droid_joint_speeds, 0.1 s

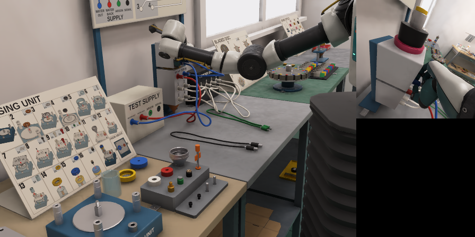R joints 57 22 48 -40 -98 98, 548 -581 228, 13 -33 -94, -49 -84 22, 5, tips 15 33 106, 18 61 108, 7 45 62, -10 43 56, -22 42 51. Torso joints 335. Base. Camera 478 938 548, 6 -94 -34, -100 -4 -4

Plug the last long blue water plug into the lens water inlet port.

[0.03, 0.00, 0.08, -0.02, -0.11, -0.06, 0.85, 0.006, -0.026, 0.006, -0.005, 0.021, 0.000, 0.000, -0.010, 0.035, 0.001, -0.011, 0.021, -0.002, -0.005, 0.015, 0.000, 0.000, 0.000, 0.00]
